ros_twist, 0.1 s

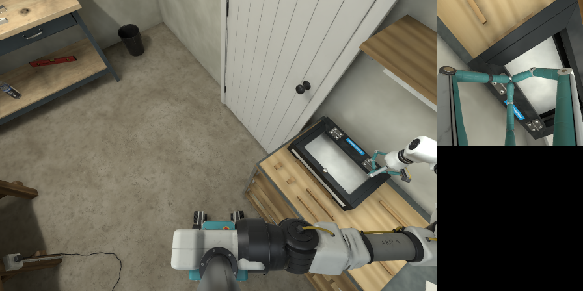R 339 -742 950, 1 1 -100, 45 89 1, 6, tips 0 -8 166, 9 6 167, -8 5 167. Base. Camera 37 -14 1949, 40 1 -92, 1 -100 -1

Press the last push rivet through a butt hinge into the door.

twist: {linear: {x: 0.014, y: -0.020, z: -0.042}, angular: {x: 0.00, y: 0.00, z: 0.00}}
gripper: {position: 0.012}
thumb: {thumb_x: 0.000, thumb_y: 0.000, thumb_z: 0.000}
index: {index_x: 0.000, index_y: 0.000, index_z: 0.000}
middle: {middle_x: 0.000, middle_y: 0.000, middle_z: 0.000}
cmd_vel: {linear: {x: 0.000, y: 0.000}, angular: {z: 0.00}}
